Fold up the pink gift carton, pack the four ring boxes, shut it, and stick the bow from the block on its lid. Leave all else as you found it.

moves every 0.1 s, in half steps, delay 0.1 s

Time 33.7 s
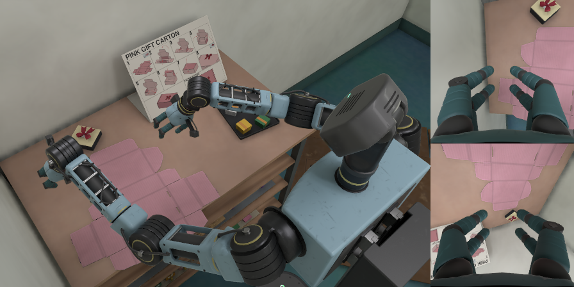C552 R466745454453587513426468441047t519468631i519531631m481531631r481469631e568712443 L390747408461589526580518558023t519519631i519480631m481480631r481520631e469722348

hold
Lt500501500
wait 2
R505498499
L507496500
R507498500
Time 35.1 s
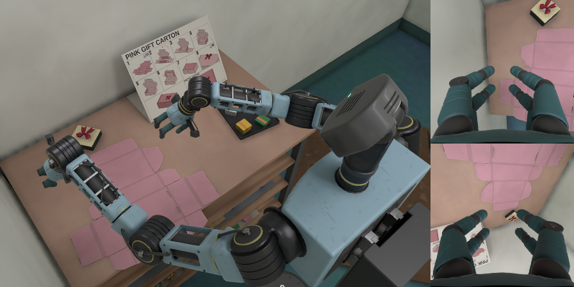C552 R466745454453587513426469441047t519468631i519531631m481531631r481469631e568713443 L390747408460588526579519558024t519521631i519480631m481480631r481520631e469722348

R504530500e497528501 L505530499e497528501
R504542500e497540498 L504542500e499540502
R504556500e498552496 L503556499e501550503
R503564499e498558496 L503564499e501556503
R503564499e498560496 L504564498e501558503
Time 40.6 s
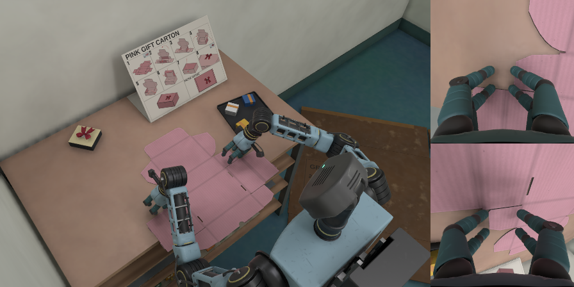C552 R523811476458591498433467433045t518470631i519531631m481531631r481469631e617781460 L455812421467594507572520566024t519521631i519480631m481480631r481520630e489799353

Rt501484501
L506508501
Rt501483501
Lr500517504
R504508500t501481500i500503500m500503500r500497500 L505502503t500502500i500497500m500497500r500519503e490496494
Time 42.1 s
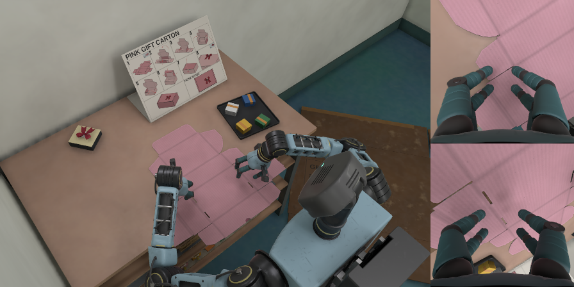C552 R535806450463592512407465487052t518465631i519534631m481534631r481466631e624783458 L475806430510594532599489502029t519523631i519477631m481477631r481524631e470784343

R512502374487580502500e421510495 L579498531560592473500
R487502373491580507500e387496497 L579498531567588477500
R466502370492584514500e359494485 L579502531573584479500
R456502364493584519500e343478478 L573506530576574483500
R455504373495580520500e345454479 L557520522561554488500
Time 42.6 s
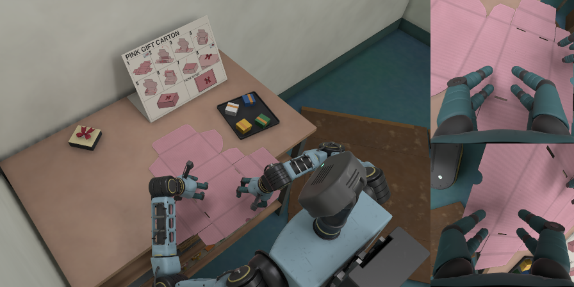C552 R534806425470592524417462541052t518466631i519534631m481534631r481466631e608786456 L491805437550572548578487438029t519523631i519477631m481477631r481523631e474791339

R463510391498570520500e360434481 L537534515540532491500
R478530424503548518500e402438488 L521542508521516496500
R490550454509526520500e442452495 L511544504
R495558481513510517500e470462503 L506530501
R495556501516502516500e484468507 L504520500
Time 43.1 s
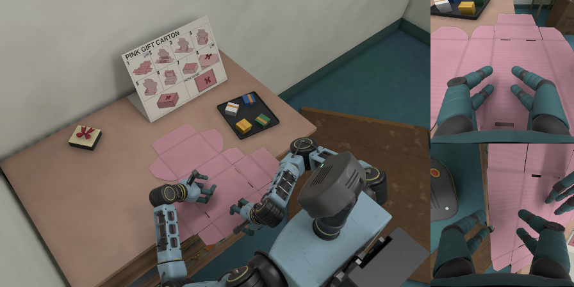C552 R528811407469587538443451567052t518466631i519534631m481534631r481466631e582777452 L498811439563557553564500423029t519523631i519477631m481477631r481523631e480797338

R484540523517500518500e490470508
R473520537517500518500e497474510 Lm500501500
R469496540517500515500e498476511
R475476534513500513500e498476511 Lm500501500r500500501
R480450525e492464509
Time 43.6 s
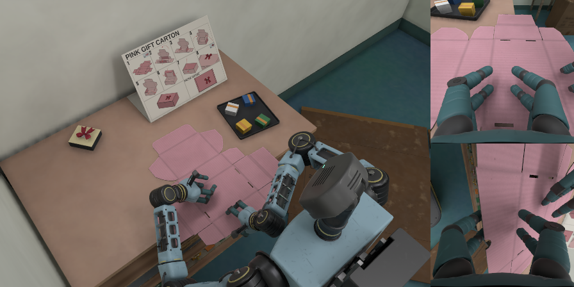C552 R524816412460578548450437560052t518466631i519534631m481534631r481466631e580771453 L498811439563557553564501423029t519523631i519477631m481477631r481523630e480797338

R486426520e487438513
R479416527502500501500e487412518 Lr500500502
R469420540e496396523 Lm500502501
R454436557t500503500i500496500m500496500r500505500e507406523
R445456568t500507499i500490499m500490499r500513499e515432518 Lr500501502
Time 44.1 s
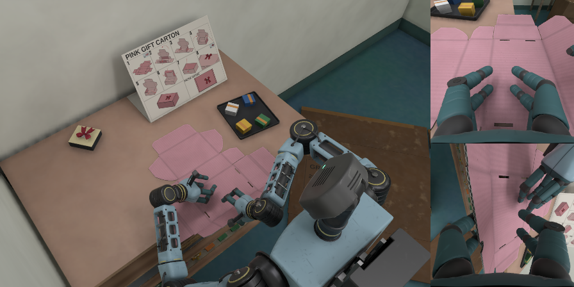C552 R519803417458575550452434558055t518463631i519534631m481534631r481462631e578758456 L498811439563557553564501423029t519523631i519477631m481476631r481522631e480797338

R439484575498500499500t500513498i500483497m500483497r500522497e520462517 Lm500503500
R439508575497500498500t500516497i500480495m500480495r500527494e520482514 Lm500504500r500503502
R454514557t500508499i500492498m500492498r500516497e512496507 Lr500504502
R476510532i500502500m500502500r500508498 Lm500506499r500505502
R508496495t500490502i500521504m500518504r500486503
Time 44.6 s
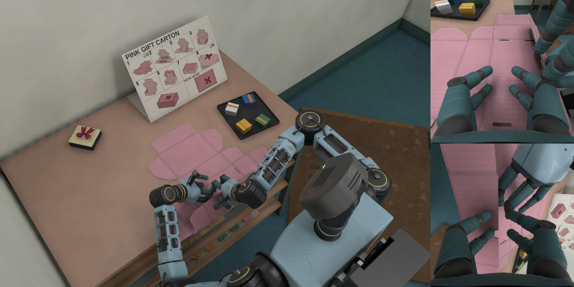C552 R509801430459577549451436559023t518476629i519515627m481516628r481479628e581750459 L498811439563557553564501423029t519522631i519477631m481475632r481520631e480797338

R530486466495500497500t500490502i500524504m500517503r500483503 Lt500501500m500506499r500506502
R545484448484500488500t500490502i500517503r500481503 Lm500507499
R549484441472500476500t500496500i500505500r500486501 Lr500506502
R542478450463500468500t500499500r500491500 Lr500507502
R532468463458500465500t500501500r500501500e505496503 Lm500507498
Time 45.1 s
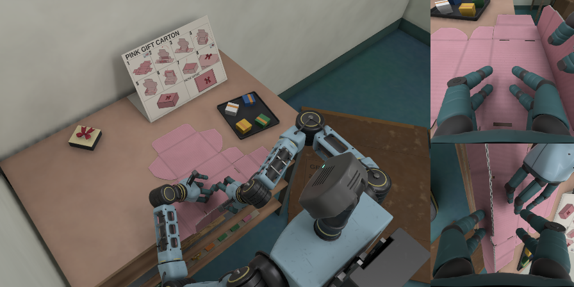C552 R515799422465584542447445565056t518465631i519536631m481533631r481460632e581750460 L497811440563557553564501423030t519523631i519477631m481475632r481521631e480797338

R519460481454500463500i500498500r500506500e507496504 Lm500508498r500507502
R507458497454500463500t500501500i500499500 Lr500508502
R491470523450500458500
R482484541450498458500 Lr500509502
R482496538460498469500 Lm500502500r500510502
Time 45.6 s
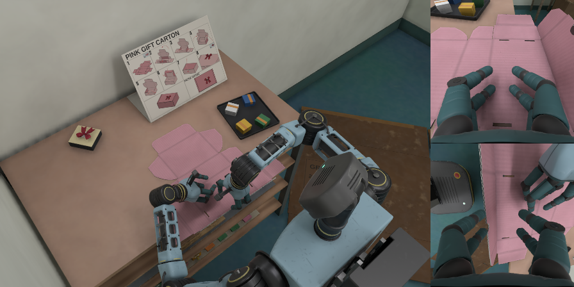C552 R518793420490599514437483576052t518466631i519534631m481534631r481465632e582751460 L498811440564557553564500423030t519523631i519477631m481480630r481520630e480797338

hold
Lm500501500r500510503
Lm500499500r500510503
Lr500511503
Lm500498501
Lr500512503
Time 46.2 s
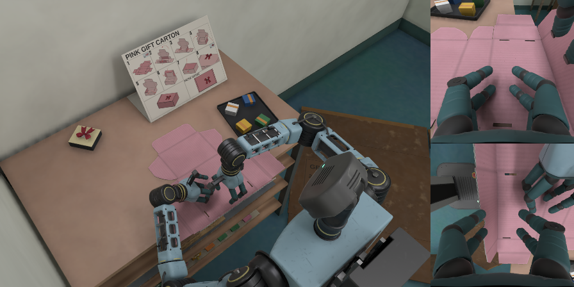C552 R516792424500600500436500577052t518466631i519534631m481534631r481465632e582752460 L498811440563557553564500423030t519523631i519477631m481480630r481521630e480797338

Lm500497501r500513503
R499500502
Lm500496501r500514503
Lm500495501
Lr500515504
Lm500494502
Lr500516504
Lm500494502
Lm500493502r500517503
Rt500498500i500502500m500503500r500499500 L500504496t500502500i500498500m500490502r500520503
L492478493500500500500m500489501r500521502
R491506518500502500500 L474462485494494487500m500489501r500522502
R478514545500506500500m500501500 L447458475486484466500m500497500r500511500
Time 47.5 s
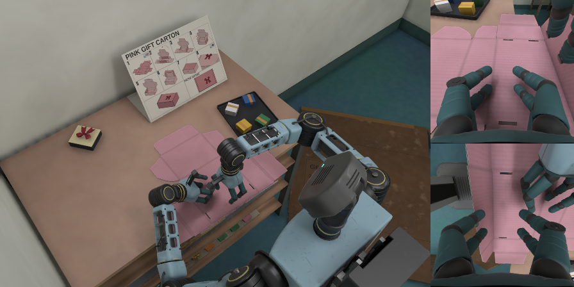C552 R516793424500600500436500577055t518464631i519535631m481536631r481465632e582752460 L497810439564557552564500423033t519525631i519476631m481472632r481534633e480797338

R472528558500508500500 L422468463473476444500m500503499r500492499
R473548549 L397480454461472425500m500505499r500486498
R477576531500504500500 L382488448453472416500
R480606509 L376490446447476410500r500492499
R488610497e493540489 L375488453445476413500
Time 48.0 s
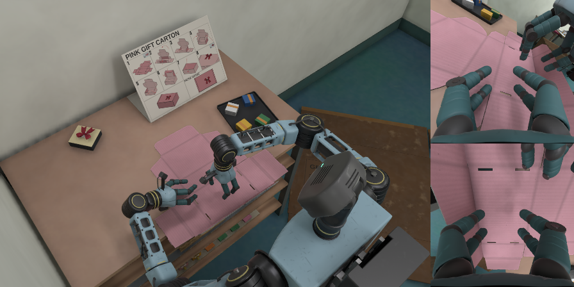C552 R510801433501600499439501579056t518464631i519536631m481536631r481464632e582755459 L479804431576538553565455439034t519525631i519475631m481474631r481528631e477794337

R494592494502500501500e496534491 L377486468445472418500
R499562495508500507500 L401486482454472437500
R503532495517500515500 L440490492470480461500
R506522494525500520500
R506522494531500523500r500499500
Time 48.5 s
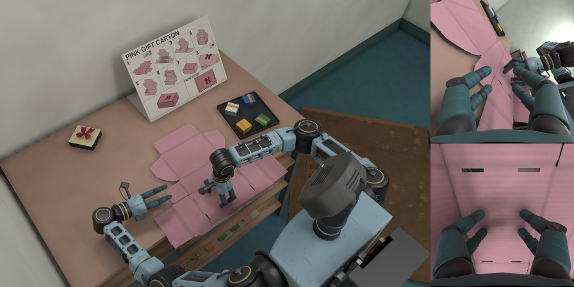C552 R509814432496600505439494579056t518464631i519536631m481536631r481465631e581760458 L459802426580518557542415468034t519525631i519475631m481474631r481526631e472786343

R505522496534500525500
R505522496534500525500t500499500i500500501 L499502502498500499500
R505522496534500525500
R504522498534500525500
R503522499528500519500m500499501r500498500
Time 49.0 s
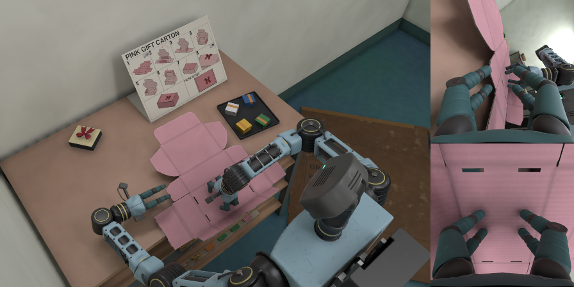C552 R510814431478594528443465574056t518465631i519537631m481537631r481465631e584760460 L458802426580518558541414470034t519525631i519475631m481474631r481526631e472786344

R501520503519500511500t500498501
hold
R497518505i500499501r500497500
Rt500497501
hold
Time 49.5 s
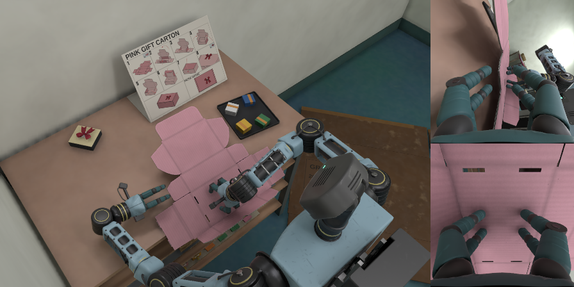C552 R510815430471588537447453570056t519465631i519537631m481537631r481463631e584760460 L458802426580518558541414470034t519525631i519475631m481474631r481526631e471786344

Rt500496501i500498501m500498500r500500501
hold
Rm500497500r500501500
Rt500495501 L493502503
Ri500498501r500502500 L493504503
Rm500497500 L493504503
Rt500494501i500498501
Rm500497500
Ri500497501
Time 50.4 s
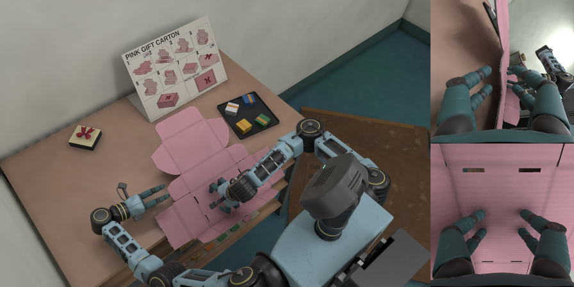C552 R510814431470588537447453570056t518465631i519537631m481537631r481463631e584760460 L458802426580518558541414470034t519525631i519475631m481474631r481526631e471785345

hold
Rm500497500
Rr500502500 L508502510500502500500
Rt501494501 L531502526499506497500
Rm500498500 L553502544500508496500
Rt501493501 L569502556500510496500
Rm500499500 L575500561500510496500
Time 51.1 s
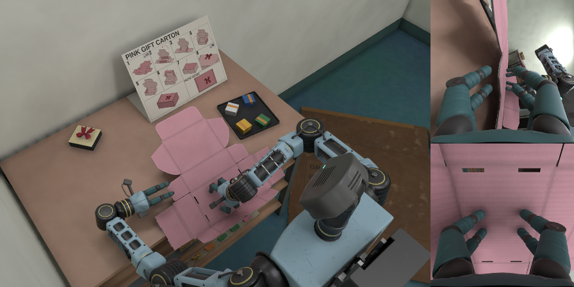C552 R510814431470588537446453570056t519464631i519536631m481535631r481464631e584760460 L463802430582517555539413469034t519525631i519475631m481474631r481526631e472785347

L578496561500510496500
R497518505499502495500 L571494552504510498500
R496518507493502491500 L548498533512510507500
R496518507487502487500e497500498 L524500514520510514500
R495518509483502482500m500501500 L510502503525510520500
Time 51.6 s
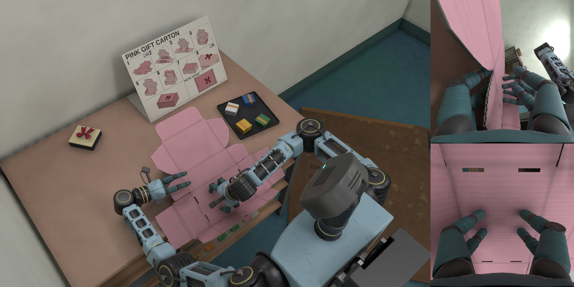C552 R510814431472589535446455571056t519464631i519536631m481535631r481464631e584760460 L476801440585515550537415463034t519525631i519475631m481474631r481526631e477788353

R495518509481500481500m500501500r500500501 L504504498529510522500
R495518509481500481500t500493501r500499500 L503508495531512523500
R496518507481500481500i500499501m500502500r500499500 L501510494531512526500i500503499
R496520507479502480500 L502510492531512526500i500505499
R497520505479500480500t500495501i500500501m500503500 L505512491532510529500i500507499
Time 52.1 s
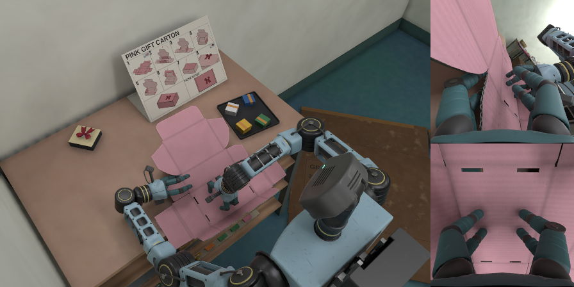C552 R509814431480595524442469576057t519462632i519535631m481534631r481464631e584759460 L477803439586519547546430445039t519525631i519470632m481474631r481526631e477787354

R499520506479500480500t500496500m500504500 L508512491530508527500i500509499
R499520506479500480500t500495500 L509514489529506529500i500511498
R499520506477500479500t500502499i500496500m500497500r500506499 L511516490529506529500i500512498
R499520506479500480500t500508498i500490499m500491499r500512498 L512516488529506529500i500513498e501516468
R500520504483500482500t500513498i500484498m500485498r500518497 L511514490526504527500i500514498
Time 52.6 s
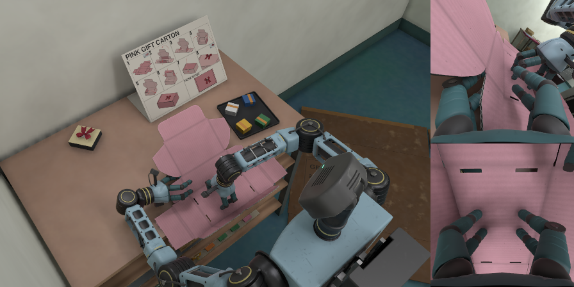C552 R509814432491599510440486579057t518460632i519533630m481533630r481465631e583760459 L478806437584527548555453430040t519525631i519469632m481474631r481526631e478790350

R501520503486500485500t500512499i500487499m500488499r500513498 L511514490522504525500i500515497
R503518499487500487500t500507500i500495500m500495500r500504500 L511512490522504522500i500514497
R504518498488500488500t500501500i500503501m500503501r500495501 L511510490520498526500
R504518500491500492500t500498500i500507502m500507502r500492501 L515506490521484531500
Rt500497501i500509503m500508503r500492502 L517502491521470538500
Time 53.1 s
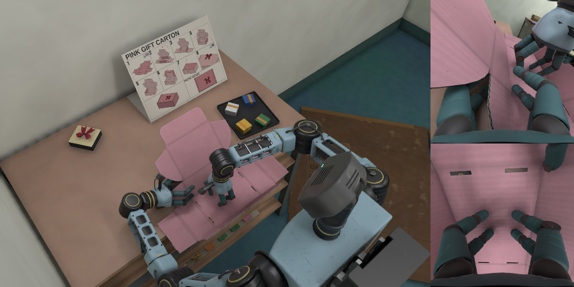C552 R508814432498600502439497579036t519471630i519523628m481523628r481476630e581760458 L479809436579534552561475425032t519525631i519477631m481474631r481525631e478793344

Rt500496501i500510503m500509503r500493501 L520500491524460542500
Rt500495501m500510503r500494501 L521498492525456543500i500508499
Ri500511503m500510503r500494501 L521496492527454544500i500507499
Rm500510503 L521498492524460538500
Ri500511503m500511503 L517504494517472526500m500501500
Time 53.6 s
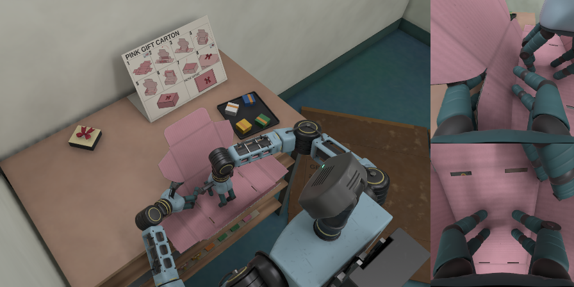C552 R509814432499600501439499579039t519468631i519523628m481524628r481470630e581761458 L482809435549543576582506443031t519525631i519478631m481474631r481525631e483800326

Rr500496501 L511514497i500504499
Rt500497500i500511502 L507520500
Ri500511502 L504524500i500503499
Li500503499
Rt500497501r500495501 Li500503499r500501500
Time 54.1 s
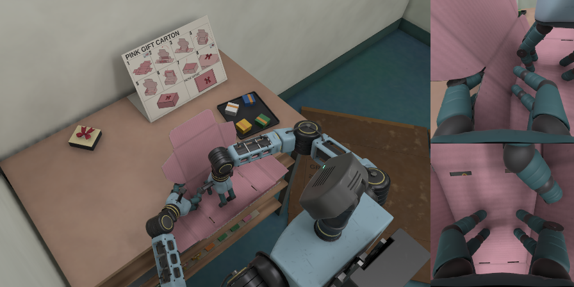C552 R509814432500600500439500579047t519468630i519530630m481528630r481470630e581761458 L483810434539541582586516451031t519525631i519477631m481475631r481524631e486803319

Li500503499
Li500503500
Li500502500
Lr500503501
Lr500503502
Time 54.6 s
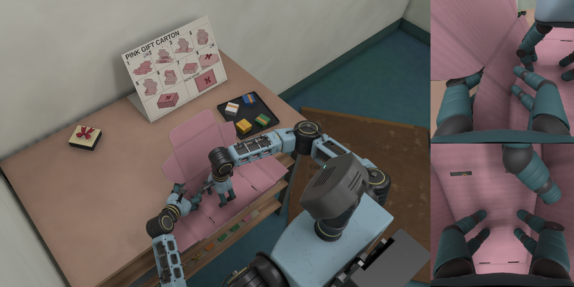C552 R509814432500600500439500579048t519468630i519531630m481529630r481470630e581761457 L483810434539541582586515451033t519525631i519476631m481475631r481523630e487803319

R499520506 L498518508r500504502
R492520514 L492518514
R488520521 L485518521r500504502
R482520526 L481518528i500502499r500504502
R480520530 L479520532
R480520530 L479520532r500502502
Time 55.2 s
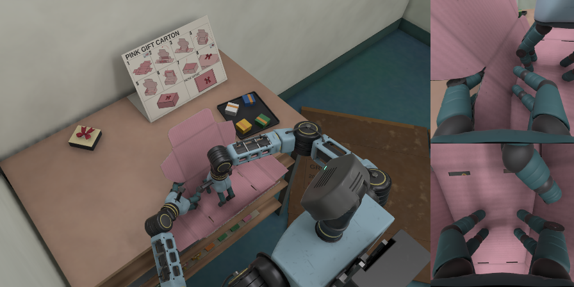C552 R507814434500600500439500579050t519465631i519531630m481529630r481467630e580761457 L482810435540541582586515451032t519525631i519477631m481475631r481526631e486803321

R484520523 L483520525i500501500
R492520514 L492520514i500499500
R497520505 L496520507
Lr500501502
hold
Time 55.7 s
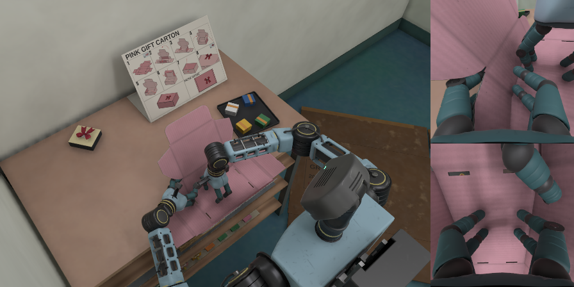C552 R505814437500600500439500579051t519465631i519531630m481529630r481467631e579760456 L480810438540541582586515451033t519525631i519476631m481475631r481526631e485802324

hold
R504494505500500500500i500504501m500507501
R511470509496500502500t500495501i500509501m500511501r500493501e517484515 Lr500501502
R533462522486500515500t500487501i500516501m500518501r500485501e567490540
R560462536473500533500t500483500i500518500m500519500r500482500
R593474551459500548500m500515500 Li500500501
R618484564451500559500
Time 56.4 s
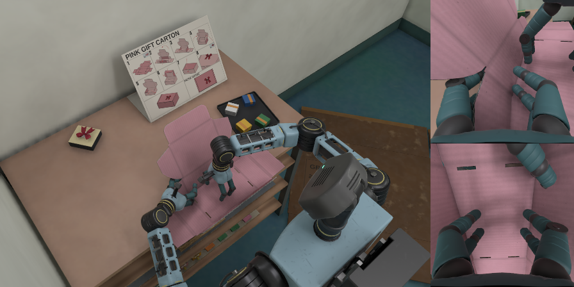C552 R509810439493600494439501579074t519455632i519545632m481544632r481456632e587760461 L479810439540541582586514451033t519525631i519475631m481475631r481526632e485802324

R632490572445500565500
R638494576444500566500i500502500 Lm500500501r500500501
R635496581443502568500 L501520503i500501499
R632500587443502568500
R624508596443502568500
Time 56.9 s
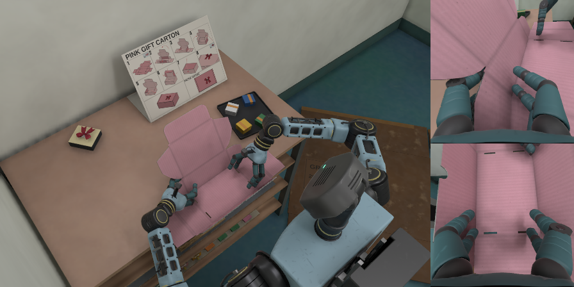C552 R533807451454579459437504578089t519447631i519553631m481553631r481447631e634767464 L479810439540541582586514451035t519525631i519474632m481475632r481525632e485802324

R612512600448504567500
R579510578462504552500e541506475 Li500502499m500500499
Lr500501501
R515502521
Li500503500
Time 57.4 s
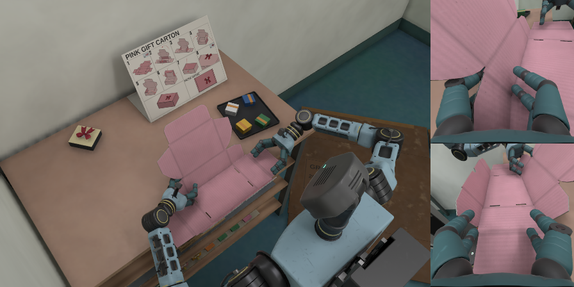C552 R552807466430540441437504577090t519447631i519553631m481553631r481447631e651767457 L479810439540541582586515451035t519525631i519474631m481475631r481525631e485802324

hold
hold
Rt500499500
Rt500493499i500507499m500507499r500493499
Rt500479495i500521495m500522495r500479495 Lr500501501
Rt500469488i500534487m500534487r500466487
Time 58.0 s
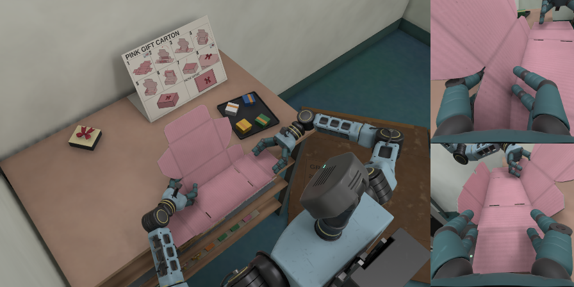C552 R553807467429538441437504578096t519444631i519556631m481555631r481445631e651767457 L479810439540541582586515451034t519525631i519474631m481475631r481525631e485802324

Rt500466483i500535483m500535483r500465483
Ri500525485m500525485r500474485
Rt500488491m500514490 Li500503500
Rt500496496
hold
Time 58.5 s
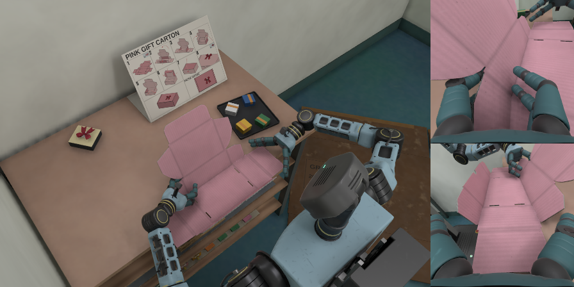C552 R553807467429538441437504578112t519407614i519593614m481593614r481406614e651767457 L479810439540541582586515451034t519525631i519474631m481475631r481525631e485802324

R496504500 Li500503499
R482512487502498508500
R464520471505498515500 Lr500501500
R448518459505498515500 Li500503499
R443512454
R458506465 Lr500501501
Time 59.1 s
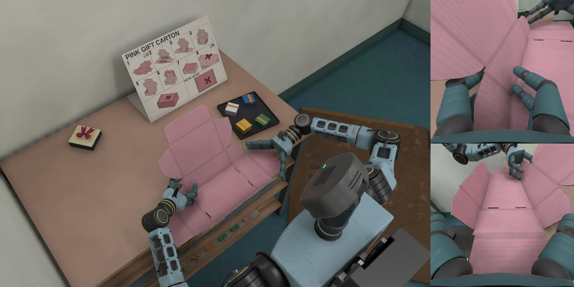C552 R549810464427535440436499577112t519408615i519594613m481595613r481405613e650770456 L479810439539541582586515451034t519525631i519475631m481475631r481525631e485802324

R475502480502500501500
Rt500497497 Li500503500
Rt500497497m500498502
Rt500496497m500497502 Lm500501500r500503502
Li500505500
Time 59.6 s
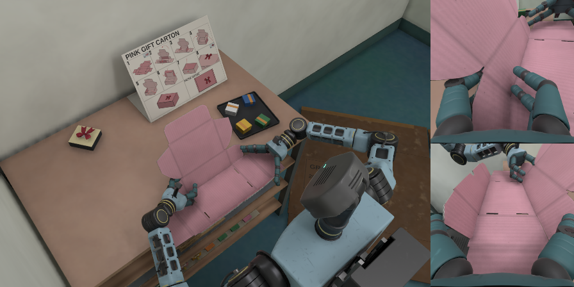C552 R544810460427534441436497577112t519407614i519594613m481597611r481405613e648772456 L479810439539542582586515451035t519525631i519474631m481475631r481523630e485802324

Rm500496504 Lr500504503
Rm500491508r500505505
Rt500501501m500486511r500511510 Lr500505503
Rr500514511 Li500506499
Rm500488509 Lr500506502
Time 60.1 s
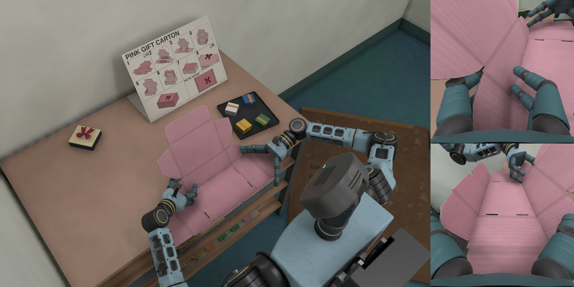C552 R544810460427534441437497577112t519402610i519594613m481593614r481409616e648772456 L479810439539542582586515451035t519525631i519474632m481475631r481523631e485802324

Rm500491506r500515510 Lm500500501
Rm500495504r500516509 Lr500507502
R497502501m500497502r500516509
Rr500516508 Lm500499500r500507502
Rr500517507
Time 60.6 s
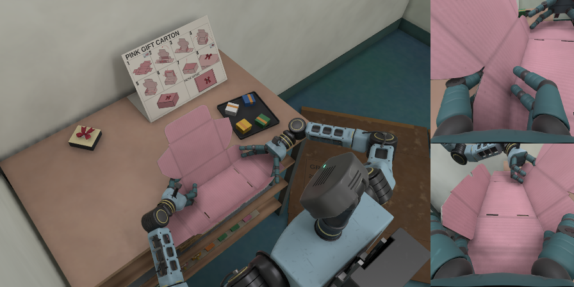C552 R543810459427534440436497577112t519403610i519594613m481581624r481427629e648772457 L479810439539542582586515451034t519525631i519475631m481475632r481523631e485802324

Rr500517506 Lr500508502
Rr500517505 Lm500500499
Li500505498
hold
Rr500508502 Lr500509502
